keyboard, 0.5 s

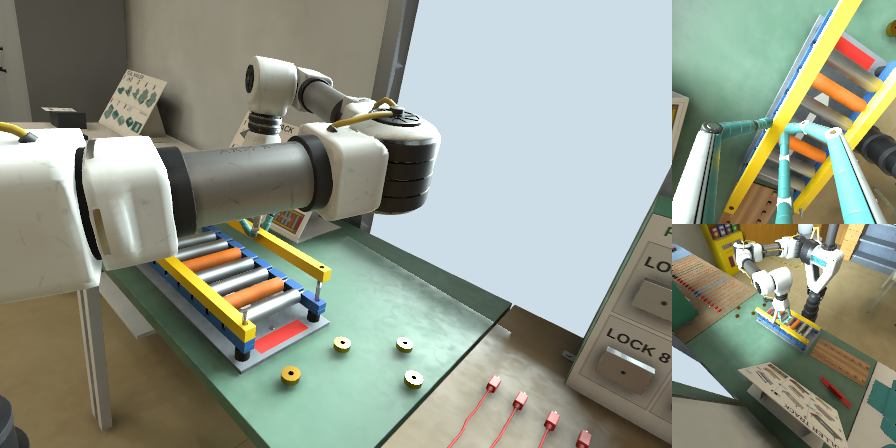R -118 338 709, -2 100 -3, -69 -4 -72, 9, tips 0 -24 198, 4 2 199, -3 2 199. Base. Camera 453, 6 38 92, 99 -16 0

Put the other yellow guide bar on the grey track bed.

> d1 f10 z36
